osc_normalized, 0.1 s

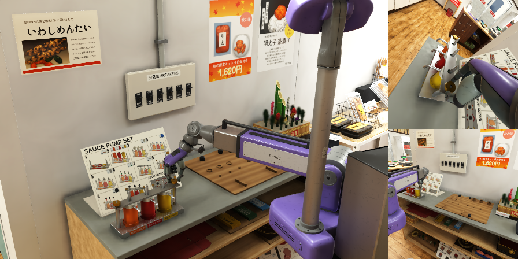R 508 431 146, 0 0 -100, 1 100 0, 10, tips 15 27 122, 16 69 123, 6 36 87, -9 31 78, -18 32 70. Base. Camera -859 898 925, 86 -35 -36, -38 -92 0

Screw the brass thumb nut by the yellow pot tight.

[0.000, 0.000, 0.000, 0.000, 0.000, -0.036, 0.79, 0.000, 0.000, 0.000, 0.000, -0.015, 0.000, 0.000, 0.000, 0.000, 0.000, 0.000, 0.000, 0.000, 0.000, 0.000, 0.000, 0.000, 0.000]
